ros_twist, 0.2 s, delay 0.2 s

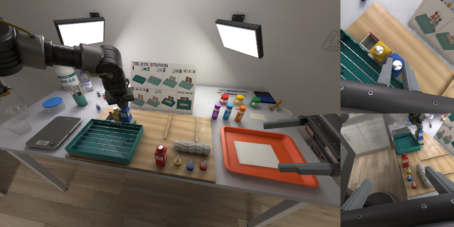R 355 -220 301, 13 90 -42, 99 -13 3, 110. L 640 300 159, 44 22 -87, 44 -90 0, 21. Camera 134 9 561, 76 8 -65, 11 -99 0

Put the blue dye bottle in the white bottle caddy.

right_twist: {linear: {x: 0.000, y: 0.000, z: 0.000}, angular: {x: 0.00, y: 0.00, z: 0.00}}
right_gripper: {position: 0.110}
left_twist: {linear: {x: -0.002, y: 0.000, z: -0.033}, angular: {x: 0.00, y: 0.00, z: 0.00}}
left_gripper: {position: 0.009}
